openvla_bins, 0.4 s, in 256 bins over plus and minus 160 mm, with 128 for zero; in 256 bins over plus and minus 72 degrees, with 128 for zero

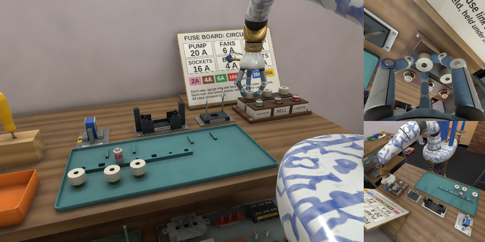R 251 -108 897, 3 91 42, 92 -18 33, 31, tips 0 -23 145, 20 11 146, -20 13 146. Base. Camera 371, -4 -90 -43

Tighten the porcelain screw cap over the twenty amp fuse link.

128 128 128 130 205 163 29 128 117 134 142 135 137 116 137 137 128 128 128
